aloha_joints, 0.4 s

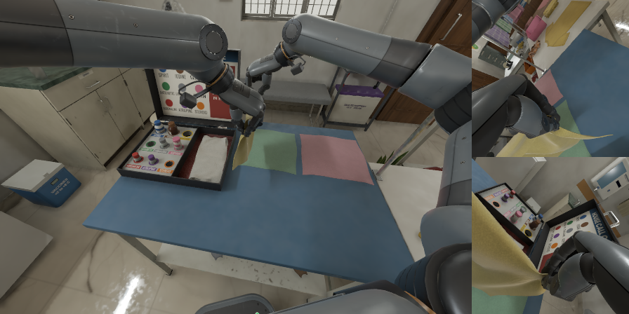R joints 87 72 -72 90 113 -54 -33, 680 -197 240, 22 -1 -98, 45 89 9, 0, tips 17 40 122, 24 55 125, 6 52 123, -14 43 56. L joints 120 46 -93 102 140 -44 -48, 489 -118 236, 21 -7 -97, 32 95 0, 0, tips 16 -40 124, 24 -48 124, 6 -50 126, -14 -43 56. Torso joints 563. Base. Head -11 46. Camera 129 -16 519, 68 -14 -72, -20 -98 0
[2.088, 0.810, -1.621, 1.779, 2.439, -0.761, -0.846, 0.00, 0.016, -0.040, 0.124, 0.024, -0.048, 0.124, 0.006, -0.050, 0.126, -0.014, -0.043, 0.056, 1.526, 1.261, -1.250, 1.565, 1.979, -0.939, -0.569, 0.00, 0.017, 0.040, 0.122, 0.024, 0.055, 0.125, 0.006, 0.052, 0.123, -0.014, 0.043, 0.056, 0.563, 0.000, 0.000, 0.000, -0.200, 0.799]

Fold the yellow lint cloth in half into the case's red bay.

[2.076, 0.809, -1.632, 1.799, 2.422, -0.735, -0.841, 0.00, 0.019, -0.059, 0.117, 0.023, -0.039, 0.120, 0.006, -0.040, 0.120, -0.013, -0.043, 0.056, 1.518, 1.268, -1.251, 1.578, 1.975, -0.922, -0.558, 0.00, 0.019, 0.051, 0.118, 0.023, 0.046, 0.122, 0.006, 0.047, 0.121, -0.013, 0.042, 0.057, 0.563, 0.000, 0.000, 0.000, -0.200, 0.799]
